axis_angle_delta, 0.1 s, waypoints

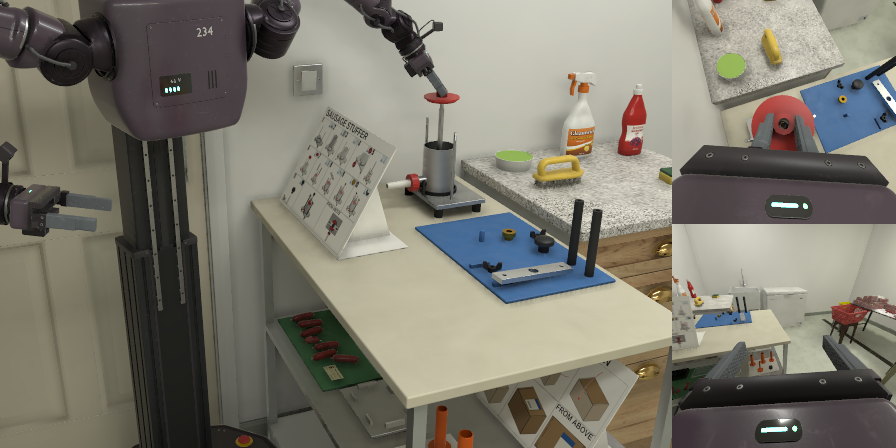R 339 -282 336, 54 83 -14, 84 -53 12, 110. L 1 796 326, 38 47 -80, 78 -63 0, 29. Base. Camera 1532 -673 821, -74 54 -39, 59 81 0

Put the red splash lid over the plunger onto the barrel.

right position: 0.0 0.0 0.0
left position: 0.0 0.1 -0.3; gripper: 2.0
base: 0.1 0.0 0.0
